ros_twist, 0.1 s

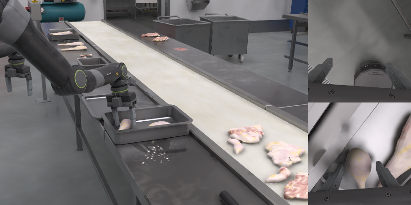R 610 -336 878, 0 -17 -99, -1 -99 17, 66. L 641 235 922, 0 0 -100, 0 -100 0, 110. Camera -651 -1046 1455, 86 40 -32, 42 -91 1

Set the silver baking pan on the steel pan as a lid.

right_twist: {linear: {x: -0.002, y: 0.001, z: 0.049}, angular: {x: 0.00, y: 0.00, z: 0.00}}
right_gripper: {position: 0.066}
left_twist: {linear: {x: 0.000, y: 0.000, z: 0.000}, angular: {x: 0.00, y: 0.00, z: 0.00}}
left_gripper: {position: 0.110}
